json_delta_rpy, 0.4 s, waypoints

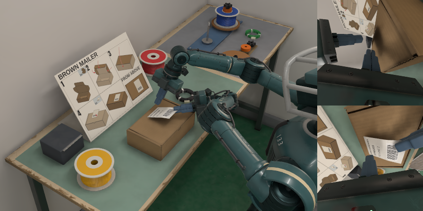R 624 -23 145, 22 34 -91, -97 2 -23, 0. L 550 -45 122, 80 56 -20, -32 13 -94, 0. Base. Camera -46 990 1121, 43 -65 -63, -83 -56 1

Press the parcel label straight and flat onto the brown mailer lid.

{"right": {"position": {"x": -1.5, "y": 1.4, "z": -44.1}, "rotation": {"roll": 0.0, "pitch": 0.0, "yaw": 0.4}}, "left": {"position": {"x": -8.1, "y": -0.1, "z": -21.1}, "rotation": {"roll": -0.3, "pitch": 0.1, "yaw": 0.0}}}
